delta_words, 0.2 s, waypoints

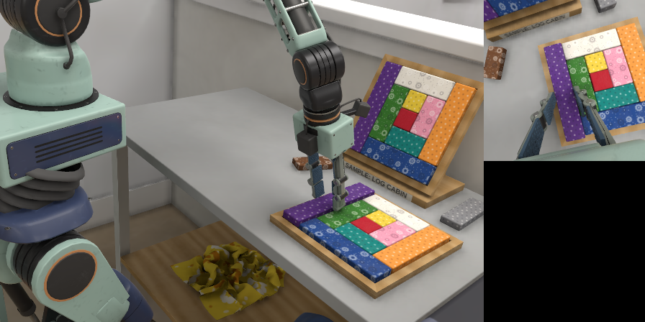R 211 471 838, 24 95 18, 61 0 -79, 43. Base. Camera 521, 4 44 90, 100 -8 0

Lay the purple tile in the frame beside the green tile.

R down 2 close 8
